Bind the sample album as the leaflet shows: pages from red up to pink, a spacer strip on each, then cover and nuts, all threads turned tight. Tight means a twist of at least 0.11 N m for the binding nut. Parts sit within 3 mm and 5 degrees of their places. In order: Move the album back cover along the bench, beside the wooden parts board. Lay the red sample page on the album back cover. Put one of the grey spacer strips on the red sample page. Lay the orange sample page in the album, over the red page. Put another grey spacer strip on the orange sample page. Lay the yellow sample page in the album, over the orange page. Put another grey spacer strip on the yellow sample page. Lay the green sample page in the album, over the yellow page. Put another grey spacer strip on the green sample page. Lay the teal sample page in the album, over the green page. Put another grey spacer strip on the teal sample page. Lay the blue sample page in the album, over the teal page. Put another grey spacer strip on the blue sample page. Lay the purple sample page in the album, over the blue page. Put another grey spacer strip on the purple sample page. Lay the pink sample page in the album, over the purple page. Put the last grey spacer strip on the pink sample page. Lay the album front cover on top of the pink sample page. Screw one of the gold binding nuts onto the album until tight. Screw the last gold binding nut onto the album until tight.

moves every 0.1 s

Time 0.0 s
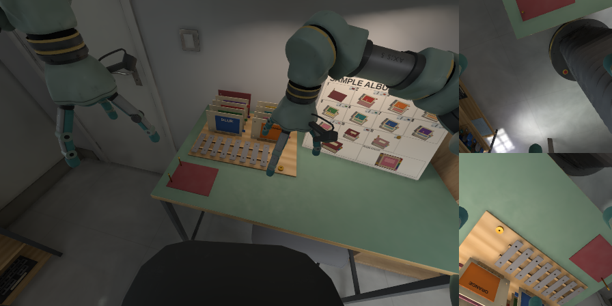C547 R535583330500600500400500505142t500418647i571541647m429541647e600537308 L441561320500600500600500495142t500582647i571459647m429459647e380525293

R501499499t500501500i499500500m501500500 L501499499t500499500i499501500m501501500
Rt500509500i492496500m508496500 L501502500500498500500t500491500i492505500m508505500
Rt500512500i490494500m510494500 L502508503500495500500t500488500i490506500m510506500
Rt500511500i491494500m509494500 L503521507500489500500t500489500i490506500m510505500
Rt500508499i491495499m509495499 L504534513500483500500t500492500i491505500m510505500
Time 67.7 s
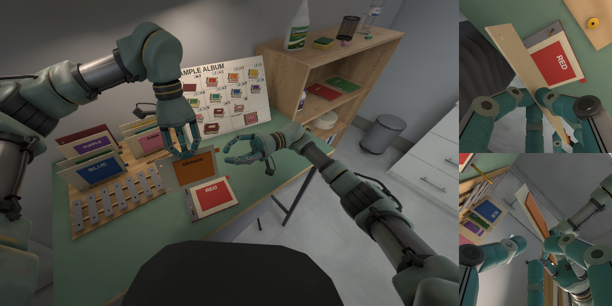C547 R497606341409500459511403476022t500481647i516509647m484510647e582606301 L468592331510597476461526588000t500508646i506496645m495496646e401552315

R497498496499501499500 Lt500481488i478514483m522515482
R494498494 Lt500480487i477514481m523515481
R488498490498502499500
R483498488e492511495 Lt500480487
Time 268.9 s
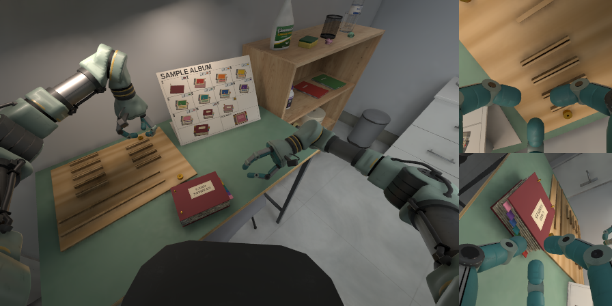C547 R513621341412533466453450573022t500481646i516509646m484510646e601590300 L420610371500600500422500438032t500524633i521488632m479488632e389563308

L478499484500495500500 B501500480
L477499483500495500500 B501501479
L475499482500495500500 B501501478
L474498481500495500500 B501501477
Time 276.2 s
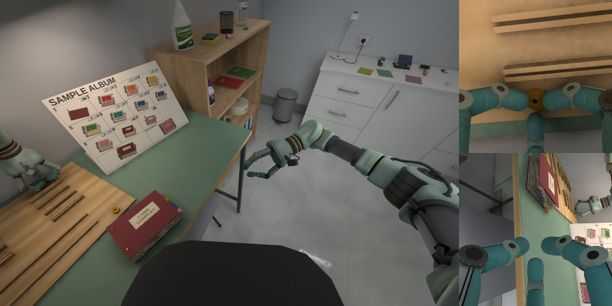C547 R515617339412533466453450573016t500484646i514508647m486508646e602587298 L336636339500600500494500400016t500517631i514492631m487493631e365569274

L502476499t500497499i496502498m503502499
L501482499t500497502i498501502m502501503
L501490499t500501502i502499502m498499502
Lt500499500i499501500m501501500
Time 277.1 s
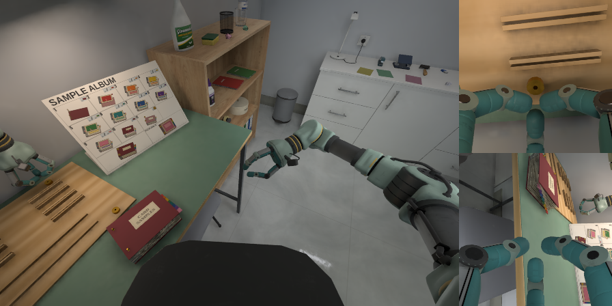C547 R514617339412533466453450573016t500484646i514508647m486508646e602587298 L336630339500600500494500400010t500514632i511493631m490494631e365566274

L502508499t500509501i509495501m491495501
L501510499
L501511499
L501510500
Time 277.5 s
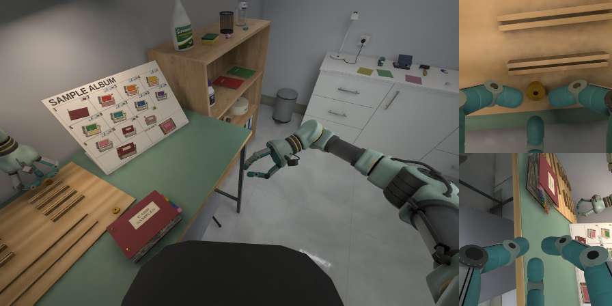C547 R514617339412533466453450573016t500484646i514508647m486508646e602587298 L336633339500600500494500400029t500523633i520489632m481489632e365568275

L502510499
L502508499
L501506498
hold
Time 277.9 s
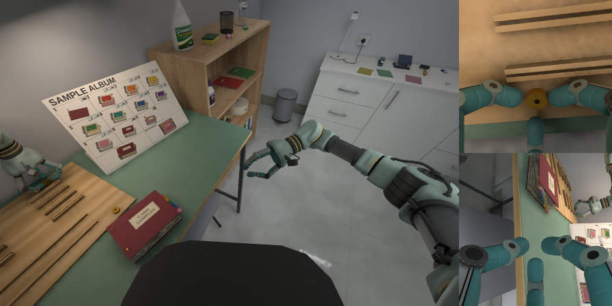C547 R515617339412533466453450573016t500484646i514508647m486508646e602587298 L336637339500600500494500400030t500523633i520488633m481489632e366570275

L501500498
hold
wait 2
L501500498
L501502498
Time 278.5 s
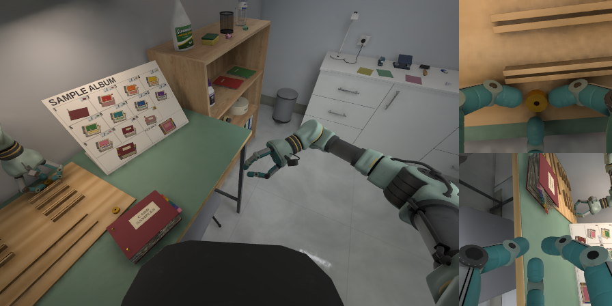C547 R515617339412533466453450573016t500484646i514508647m486508646e602587298 L336638339500600500494500400030t500523633i520488633m481489632e366570275

L501503499
L502502499
L502502499
L502502499
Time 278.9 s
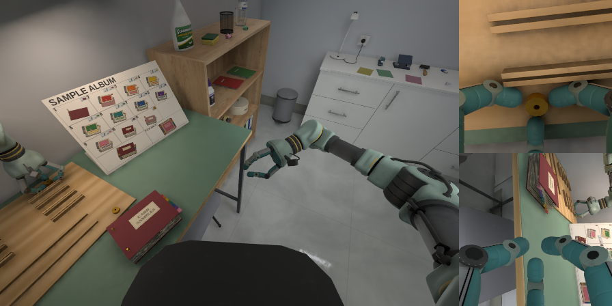C547 R515617339412533466453450573016t500484646i514508647m486508646e602587298 L336639339500600500494500400030t500523633i520488633m481489632e366571275

hold
L501498499
hold
Lm499500501
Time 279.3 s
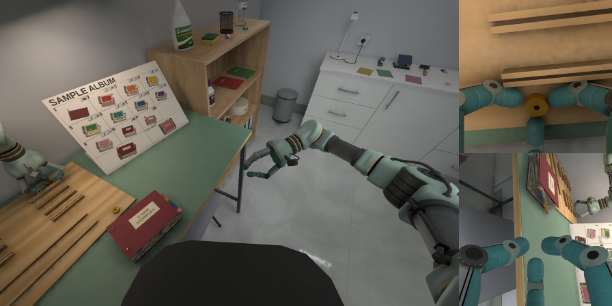C547 R514617339412533466453450573016t500484646i514508647m486508646e602587299 L336639340500600500494500400029t500523632i520488632m481489632e366571276

L502498498
hold
hold
Lt500494500i495503500m505503500
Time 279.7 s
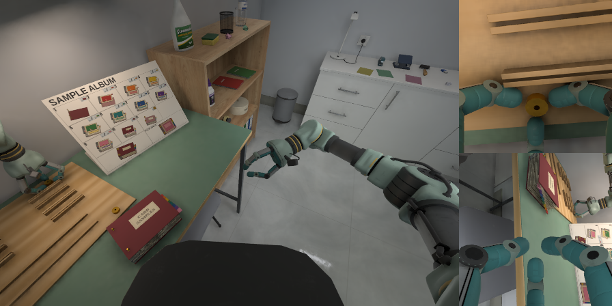C547 R514617339412533466453450573016t500484646i514508647m486508646e602587298 L336639339500600500494500400030t500523633i520488632m480489633e366571275

Lt500497500i497502500m503501500
L501499499t500497499i497502498m504502498
Lt500496497i494503496m506503496
Lt500495497i493504496m507504496
